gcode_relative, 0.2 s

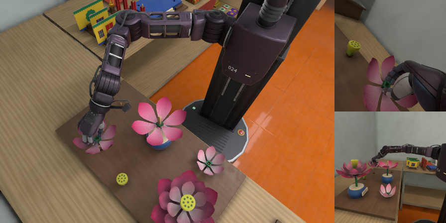R 609 -311 110, 11 -4 -99, 99 -1 11, 14, tips 13 26 104, 20 53 105, 6 53 105, -8 34 48, -18 34 44. Base. Camera 732 18 752, -46 -24 -86, -52 85 4

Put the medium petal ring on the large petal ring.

G91 G1 X-9.2 Y10.8 Z32.6 A-4.1 B-6.0 C9.6 S0.0
